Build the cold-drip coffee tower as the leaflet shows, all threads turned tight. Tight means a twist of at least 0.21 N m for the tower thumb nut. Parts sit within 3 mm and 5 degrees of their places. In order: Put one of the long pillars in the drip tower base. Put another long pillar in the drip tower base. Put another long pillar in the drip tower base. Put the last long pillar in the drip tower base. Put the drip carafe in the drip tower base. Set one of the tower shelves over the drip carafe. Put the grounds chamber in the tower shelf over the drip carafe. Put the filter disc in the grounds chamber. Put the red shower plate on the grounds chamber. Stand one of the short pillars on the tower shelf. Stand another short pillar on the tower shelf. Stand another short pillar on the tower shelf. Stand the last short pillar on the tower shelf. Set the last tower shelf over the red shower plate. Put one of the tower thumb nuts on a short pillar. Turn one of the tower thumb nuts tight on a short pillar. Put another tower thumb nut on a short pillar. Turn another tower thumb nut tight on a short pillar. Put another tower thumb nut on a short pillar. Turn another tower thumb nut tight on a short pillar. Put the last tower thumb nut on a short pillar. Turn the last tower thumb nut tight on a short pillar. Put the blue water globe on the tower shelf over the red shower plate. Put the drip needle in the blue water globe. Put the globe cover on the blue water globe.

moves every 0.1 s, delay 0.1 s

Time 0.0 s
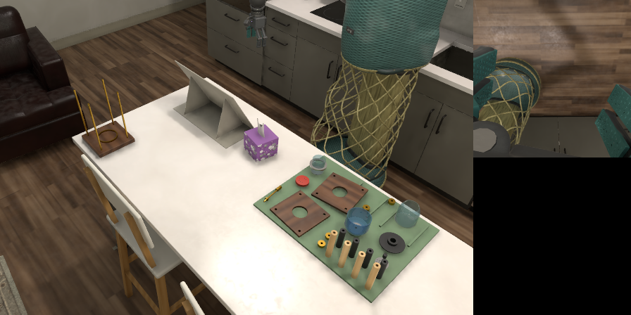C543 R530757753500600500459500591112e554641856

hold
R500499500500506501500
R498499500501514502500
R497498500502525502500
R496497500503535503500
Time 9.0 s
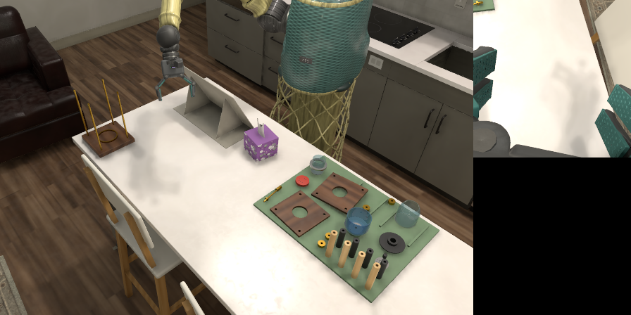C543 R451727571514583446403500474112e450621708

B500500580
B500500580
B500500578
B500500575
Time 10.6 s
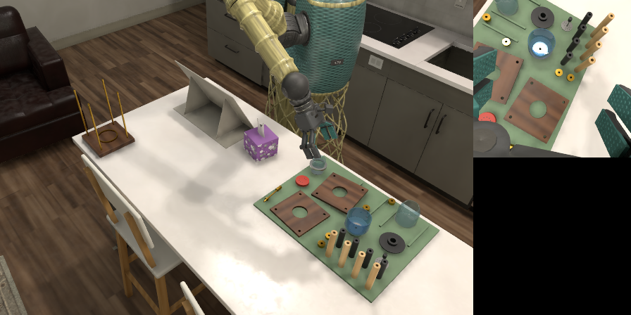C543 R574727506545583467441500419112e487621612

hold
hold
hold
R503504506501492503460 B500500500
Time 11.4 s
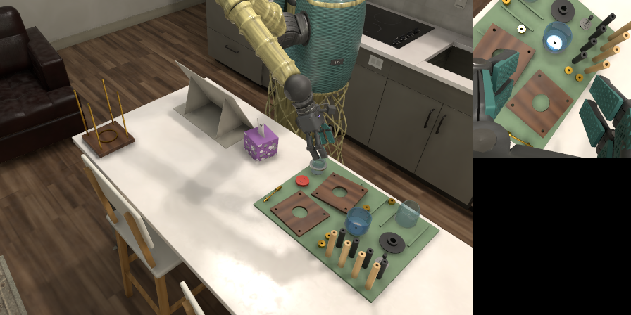C543 R576731511543588481463498407070e483628607

R503520514501458516500
R501518507499458515500
R499517499497457514500
R500516490495457512500
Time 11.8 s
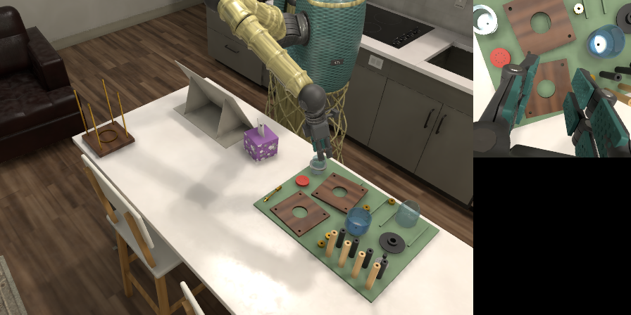C543 R577740517525597505525498403040e488635596

R503515483493457510500
R508515480493456508500
R513514478493456506500e523511479
R518514477494456503500e525509481
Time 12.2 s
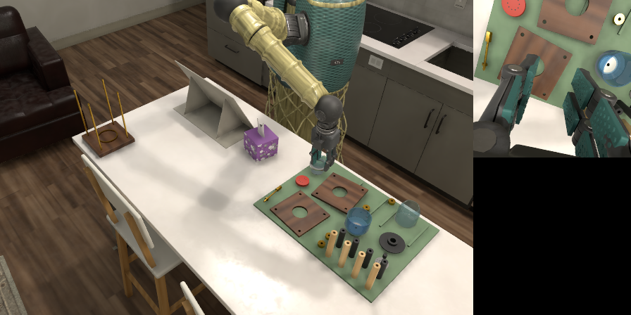C543 R578747510505600506580499441040e498640586

R521514478496455501500e521514481
R522515481498455501500
R523515484500455500500
R521516487502455501500
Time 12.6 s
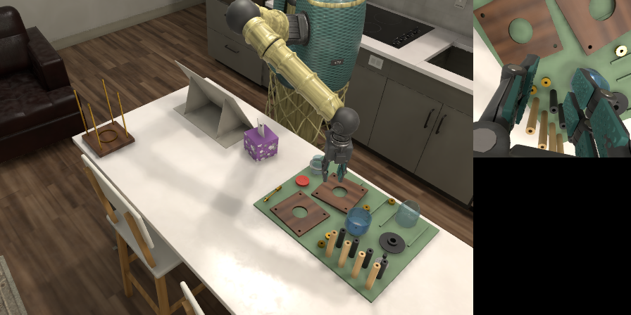C543 R586754501499600502600500505040e507647577

R519517489503456502500
R515517489504456504500
R509516488506456506500
R504515484506456509500
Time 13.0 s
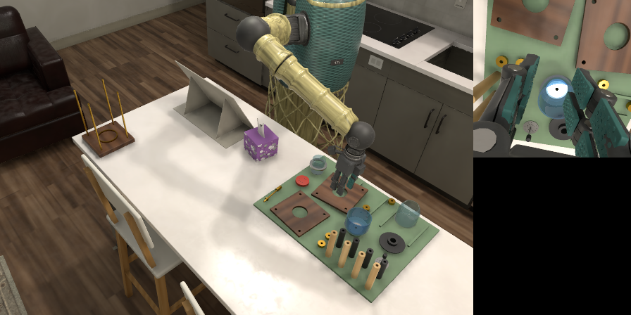C543 R594761495493600506574501567040e516658568

R501514479504457511500
R500512473503457513500
R499511466501458515500
R502509456498458516500e542508491
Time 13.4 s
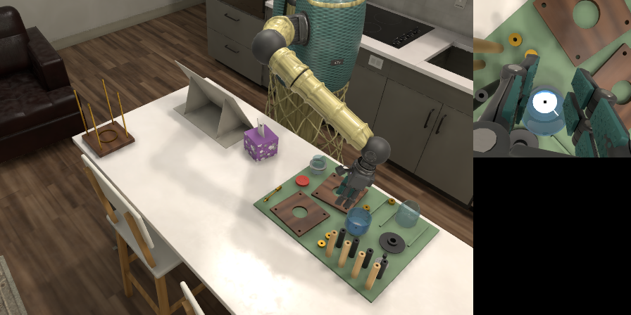C543 R595768485474596504516501599040e530665561

R505506450496459516500
R508503450494463515500
R509502455494469513500
R507501466495477509500
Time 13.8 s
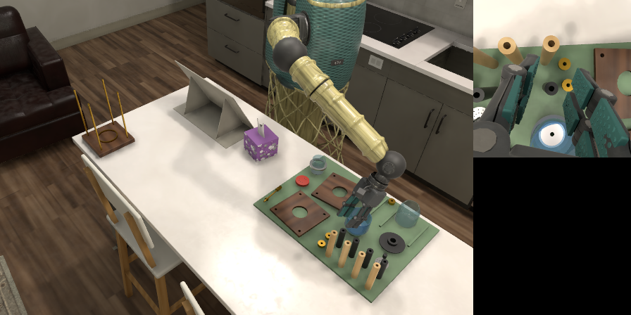C543 R597771465457588479457501590040e547670558

R505500478496485506500
R503499489497492503500
hold
hold
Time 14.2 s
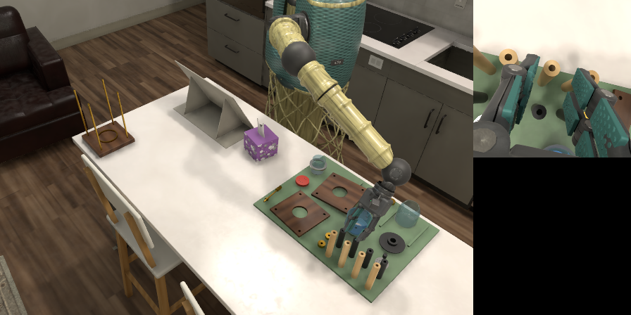C543 R600772454455582464436499577040e553673557

hold
hold
R500499500
R499499499
hold
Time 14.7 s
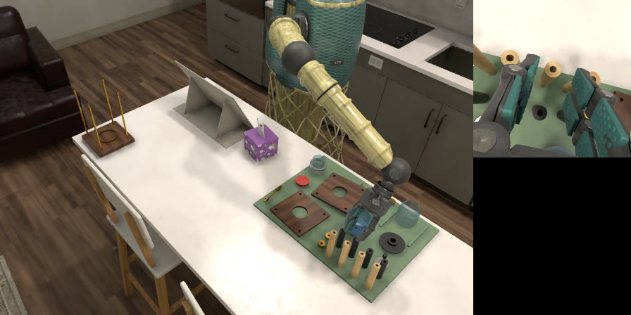C543 R600772454456582464436499577040e553672557

hold
hold
R496505497
R491511493
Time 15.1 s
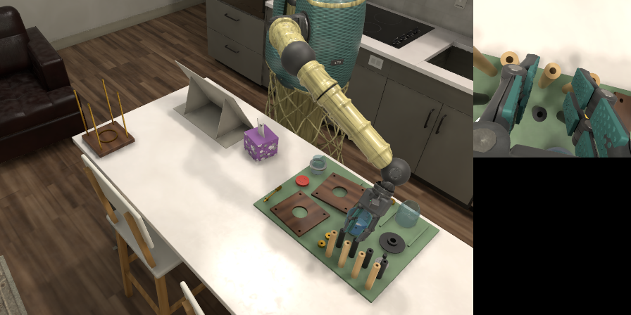C543 R599772454456582464436499577040e552672557

R487519489499500500500
R485524487
R490525491
R496523496
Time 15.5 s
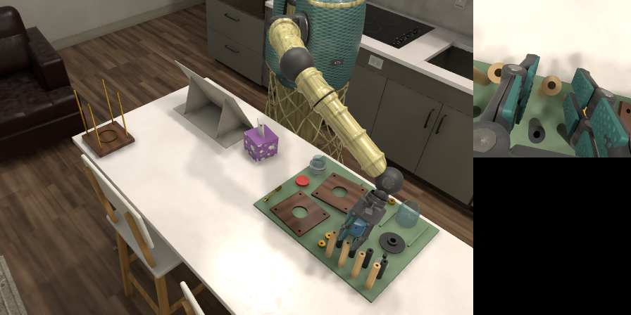C543 R594780449456582463436500577040e552679555

R500518499
R500513501
R500507501
hold
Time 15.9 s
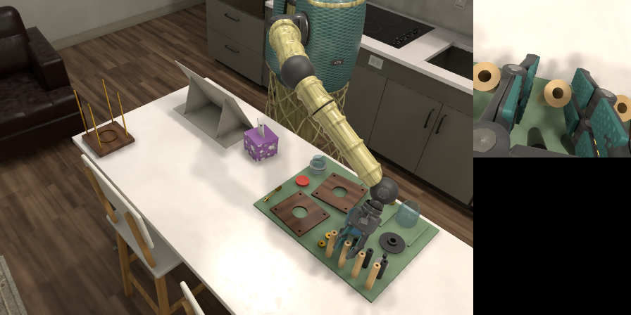C543 R593788448456582463436500577040e553684554

hold
R500499501500500500460
hold
R500499500
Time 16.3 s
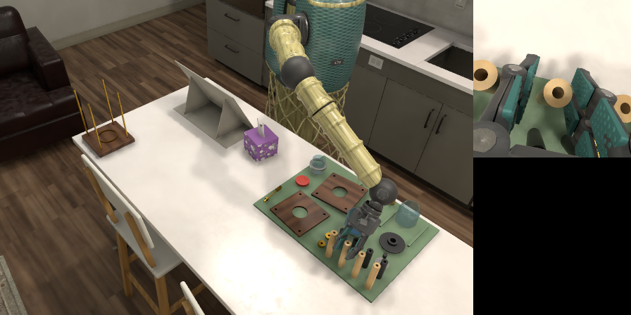C543 R593789448456582463436500577040e553684554

hold
hold
hold
R501487501
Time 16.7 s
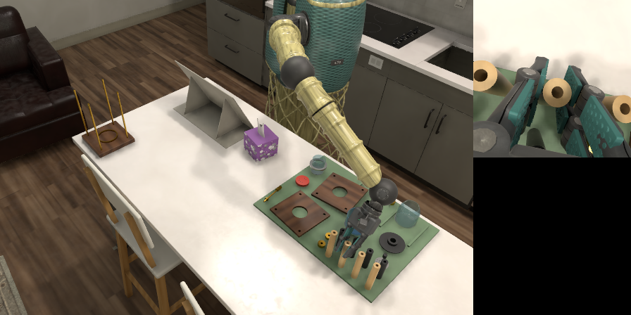C543 R593789448456582463436500577021e553684554

R500473501
R500462501
R499458502
R495453502500501500500
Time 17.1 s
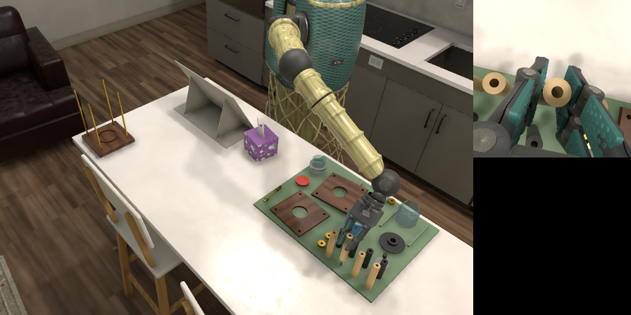C543 R593776448456582463436500577021e551678555

R490450504501503500500
R481447508501505500500
R472449512501506500500
R460460516501508500500
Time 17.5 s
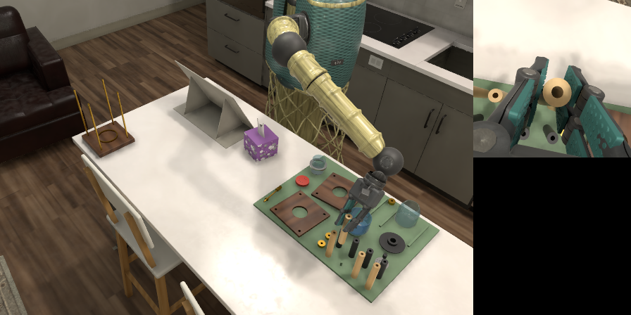C543 R586754451454582465440500580021e544665559

R450471519501511501500
R445477520502512501500
R445478521502513501500
R445477522502513501500
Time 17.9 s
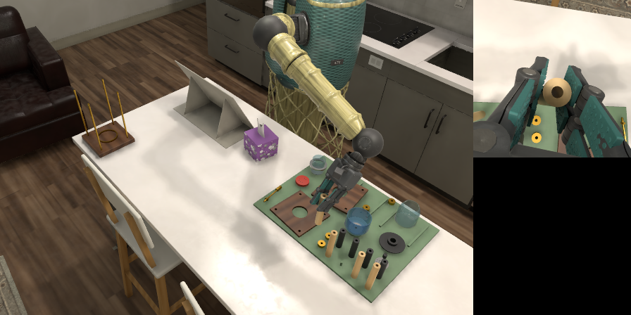C543 R564741459449582474452499588021e529655566

R446476522502512501500
R446476522502512501500
R445477521501512501500
R445477521501512501500e469487520
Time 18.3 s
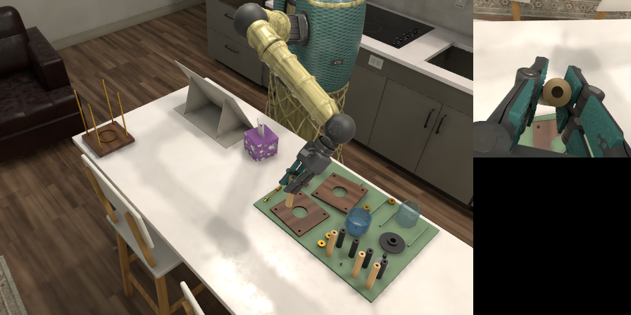C543 R541730468445582484469497595021e513648574

R446477521502511501500
R452479520502509500500
R458482517501506500500
R468487512500504501500
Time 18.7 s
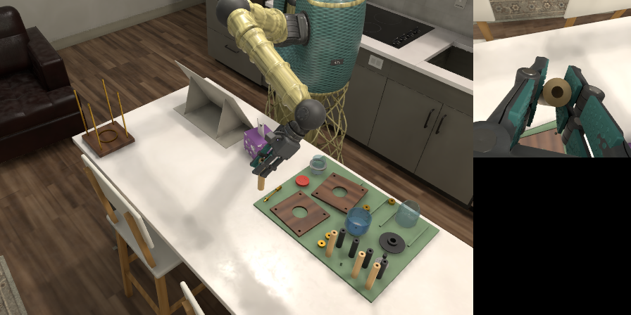C543 R518721477443582494483495598021e498643583

R480491508
R492495504501501501500
hold
hold
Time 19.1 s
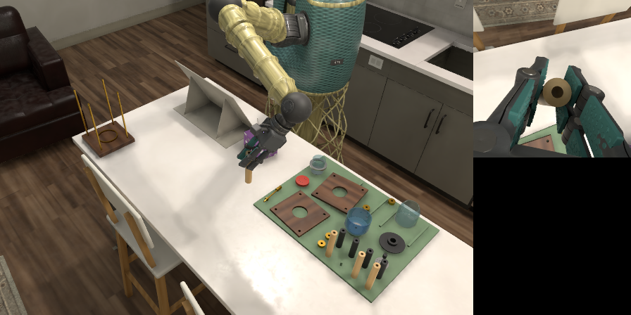C543 R511717480443582496485495599021e492642588

R500500500
hold
B500500494
B500500483
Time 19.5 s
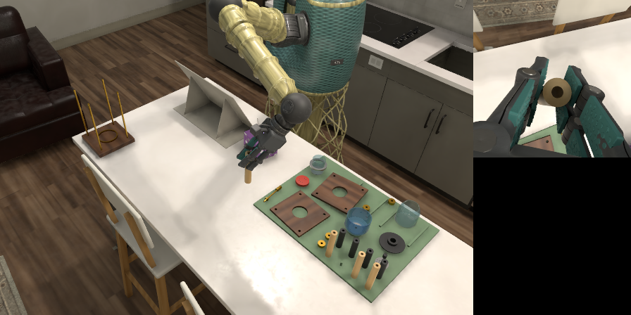C543 R510717480442582496486495599021e492642588

B500500471
R497499503 B500500461
B500500451
B500500442
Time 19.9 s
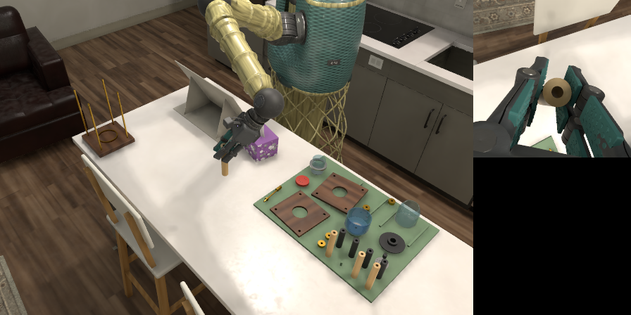C543 R487717491442582502496495600021e482642598

R500499501 B500500435
B500500429
R500499502 B500500425
B500500424
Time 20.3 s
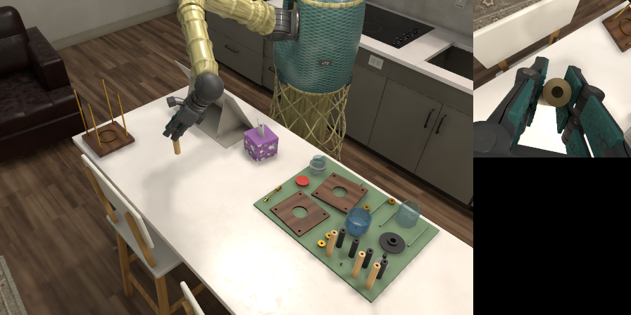C543 R444717520444582514516495599021e462642624

R501499501 B500500424
B500500426
B500500430
B500500436
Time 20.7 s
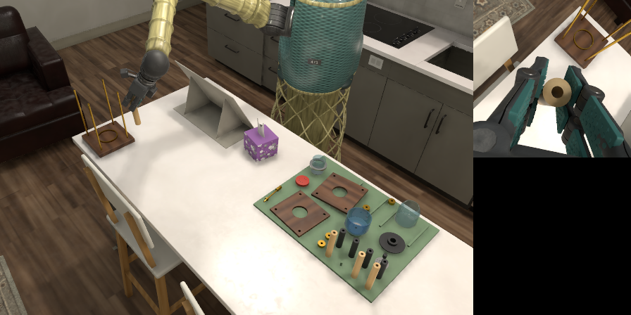C543 R404717562449582526538495592021e445642660

B500500443
R502499498 B500500453
B500500463
R503499498 B500500474
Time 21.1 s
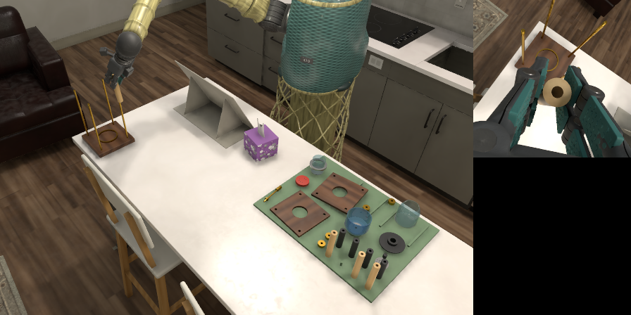C543 R382717597454582534553495585021e438642689

R503499498 B500500485
R502499497
hold
hold
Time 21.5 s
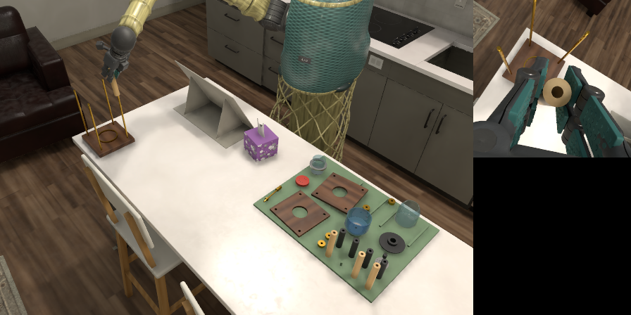C543 R378717605455582536556495583021e437642697

hold
hold
R499500508
R498501516
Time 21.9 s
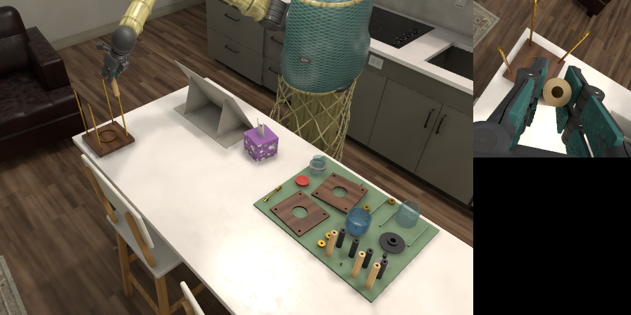C543 R378717605455582536556495583021e437642697

R496502523500499500500
R496503524
R497505518
R499505509
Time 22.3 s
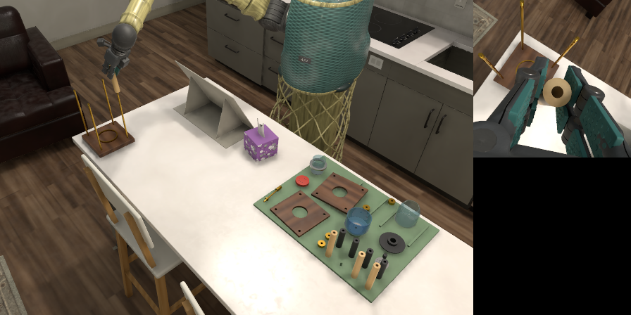C543 R376719614454582535555495583021e435642706

R500503503
hold
R501499501
hold
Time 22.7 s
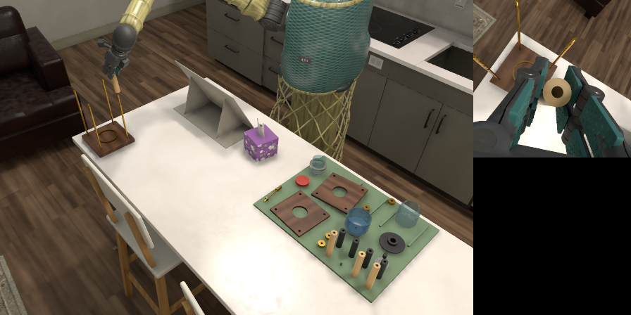C543 R375720616454582536555495583021e435643708

hold
hold
R502499499
hold
hold
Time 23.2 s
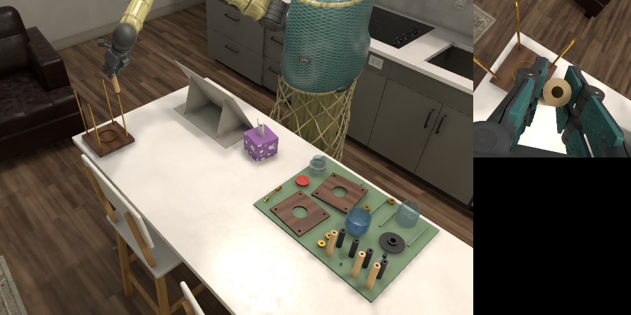C543 R375720616454582536555495583021e435643708

hold
R500500500
R499500501
hold
hold
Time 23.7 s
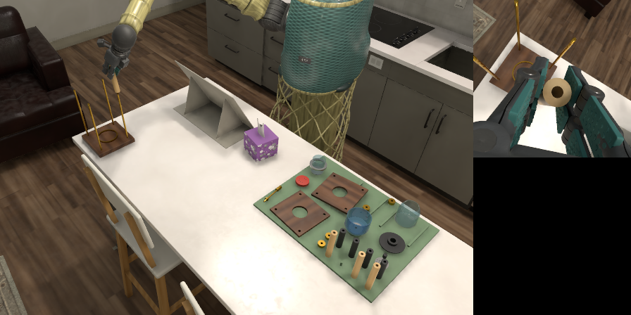C543 R375720616454582536555495583021e435643708

hold
R501501499500500501500
R501504499
R500506499
R500506499
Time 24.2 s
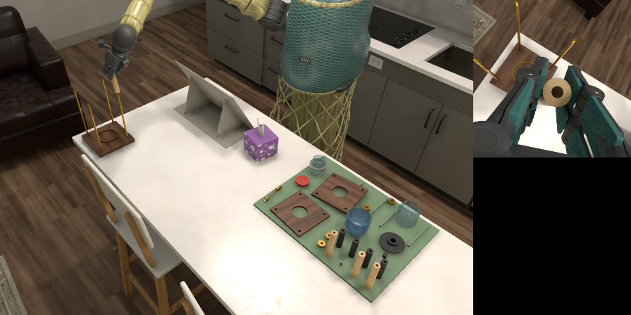C543 R375721616454581536555495583021e434644708

R500506499
R501506499
R502507502497499502500
R504508504495499503500
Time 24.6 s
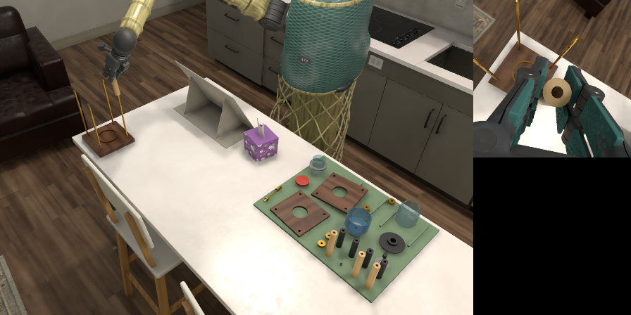C543 R375724616454581536555495583021e434645707

R503504504496500502500
hold
hold
hold
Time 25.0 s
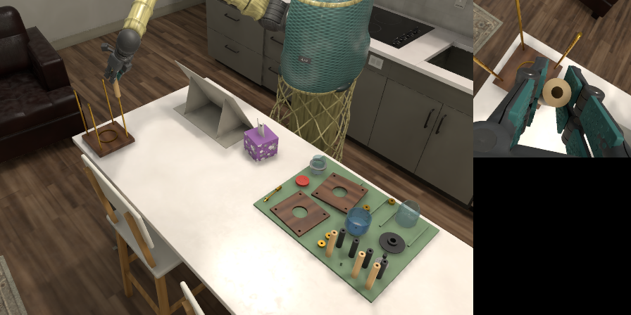C543 R376726617451582531555500584021e433645711

R501510501
R501523501
R500535500
R500542499
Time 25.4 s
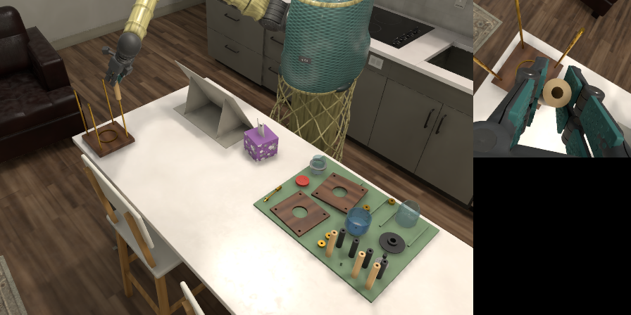C543 R376731617451581531555501584021e432647710

R501546500
R501545500500500501500
R501545500
R501545500
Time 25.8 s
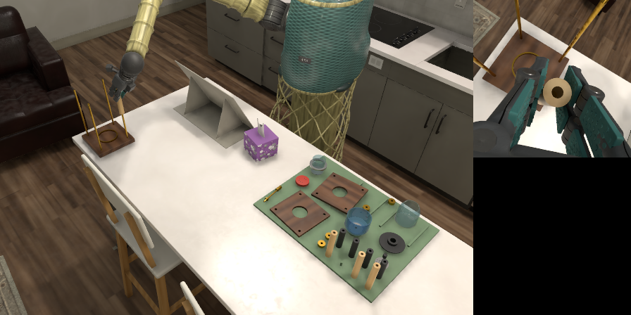C543 R376751617451581532555500584021e430654705

R501546500
R501545500
R500540500
R500533500
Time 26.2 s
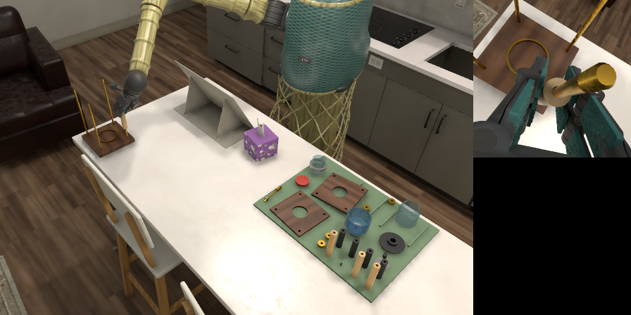C543 R376772617451581532555500583021e427662699

R501524500
R501516500
R501507500
hold
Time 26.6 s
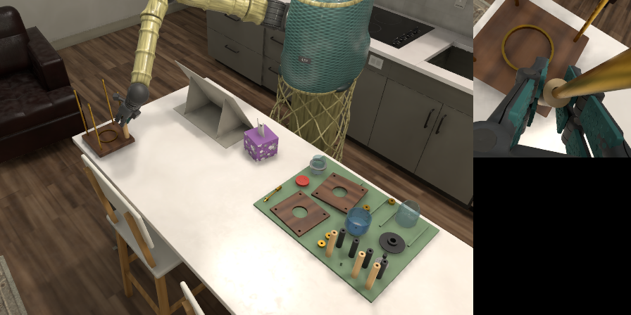C543 R376784617451581532555500584020e426667695

hold
R501499500500500500520
hold
hold
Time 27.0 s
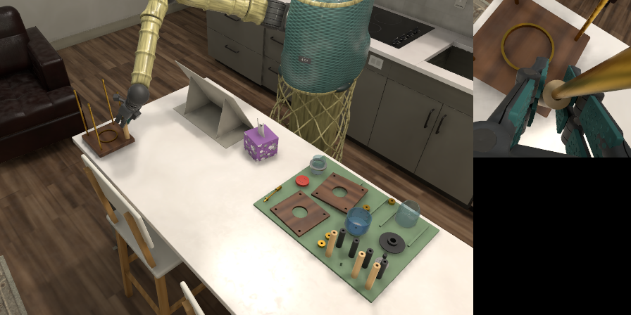C543 R376784617451581532555500584026e426667695

hold
R501492500
R502479499
R503465499e502486512
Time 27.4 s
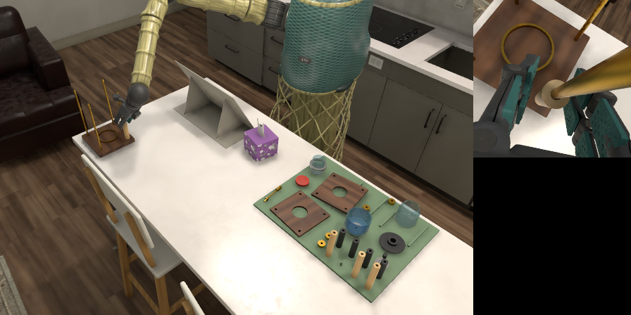C543 R376783617451581532555500584040e426667695

R504454499e503482515
R504449498e505480514
R503447498
R503448498
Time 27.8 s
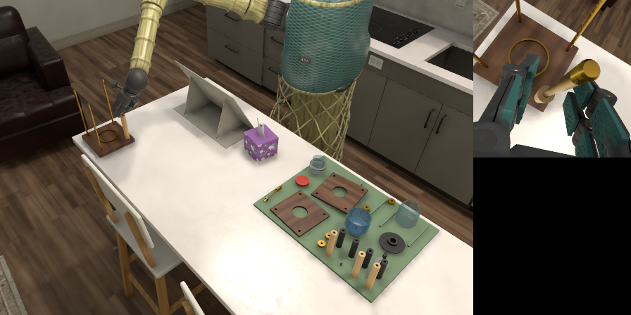C543 R377765617451581531555501584040e428659702

R504448497
R511456487501499500500
R523470468501497500500
R532489454501495500500
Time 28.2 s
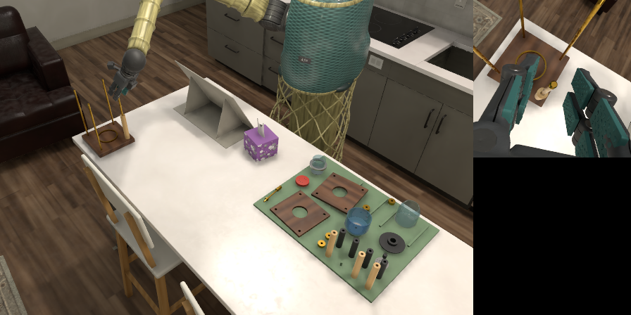C543 R379743614451581531554500584040e432650705

R535508449500494500500
R535519450500494500500
R535522451500495500500
R536523450499494500500
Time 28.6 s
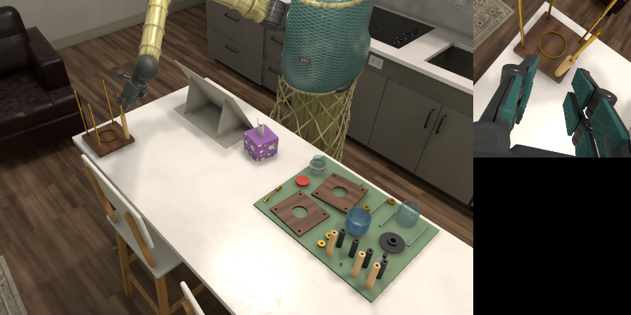C543 R394744593449581528547500588040e437648687

R537523448499494500500
R535521451499495500500
R531520456499496500500
R525516465500497500500
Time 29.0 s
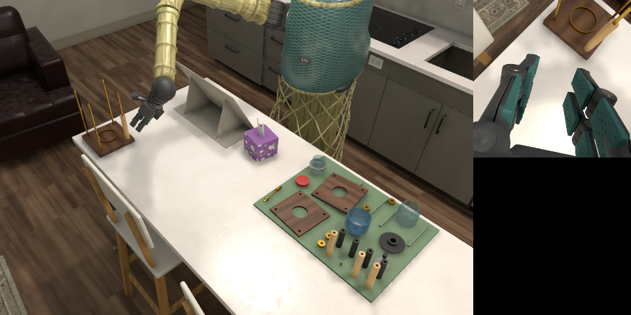C543 R409754571447581523540500592040e444653666

R517511476500498500500
R510506486499498500500
hold
R501499500
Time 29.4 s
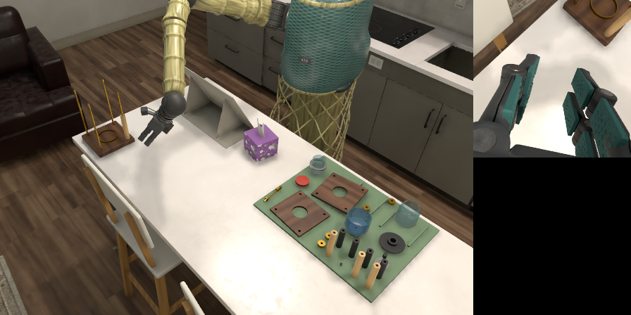C543 R417760559446581522537500593040e449657654

hold
hold
hold
hold
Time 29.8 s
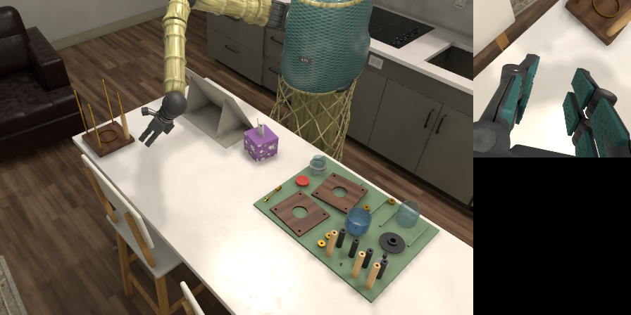C543 R418760559446582521536500593040e449657654

R499499502
hold
hold
hold
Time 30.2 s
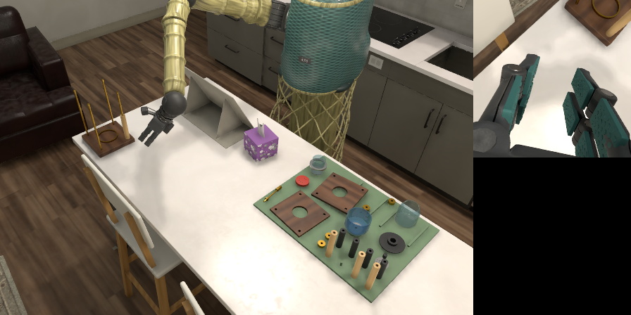C543 R417760559446582521536500593040e449657655

R501500499
B500500506
B500500518
B500500531
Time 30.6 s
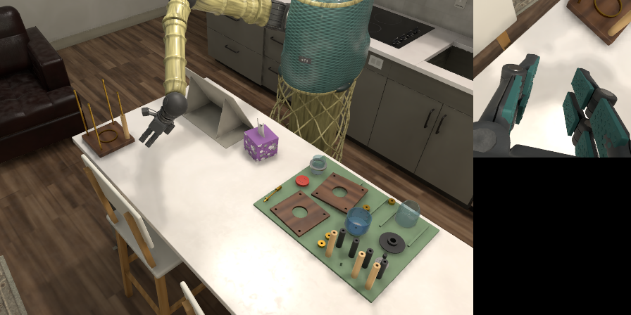C543 R419760557446582520535500594040e449657654

R503499497 B500500543
R504499497 B500500553
B500500562
B500500568
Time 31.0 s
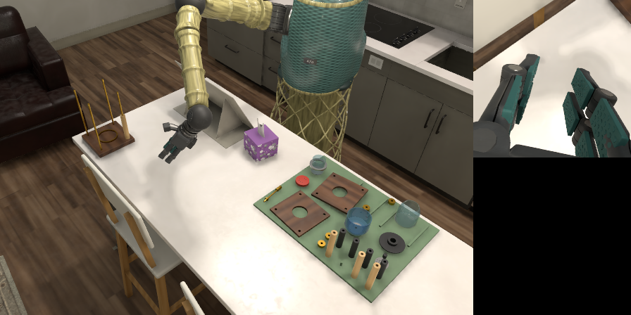C543 R444760531444582512521500598040e458657634

R501499499 B500500572
B500500574
B500500574
B500500571
